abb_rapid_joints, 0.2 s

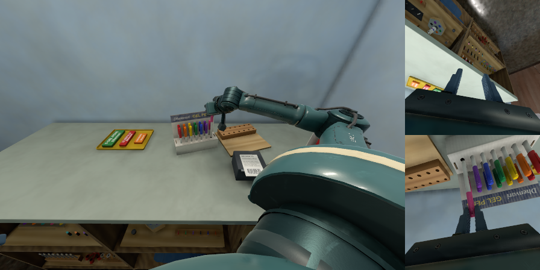R joints 40 83 -35 115 45 -66 60, 515 -468 204, 73 -30 -62, 39 92 1, 12. L joints 120 60 -125 122 -103 59 -125, 467 244 139, 42 -7 -90, 17 99 0, 46. Torso joints 370. Base. Head -40 36. Camera 96 -56 494, 62 -52 -58, -64 -77 0
T_ROB_R: MoveAbsJ [40.2,82.9,-35.4,115.4,44.6,-66.1,59.5], vmax, fine, tool0;
T_ROB_R: g_MoveTo 11.6;
T_ROB_L: MoveAbsJ [120.1,60.2,-125.0,122.0,-103.0,59.3,-125.3], vmax, fine, tool0;
T_ROB_L: g_MoveTo 45.6;
Set_torso [370.0];
Set_base [0.0,0.0,0.0];
Set_head [-40.0,35.6];

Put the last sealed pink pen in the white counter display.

T_ROB_R: MoveAbsJ [39.1,83.0,-35.9,115.0,43.7,-64.6,60.3], vmax, fine, tool0;
T_ROB_R: g_MoveTo 9.3;
Set_base [0.0,0.1,0.0];
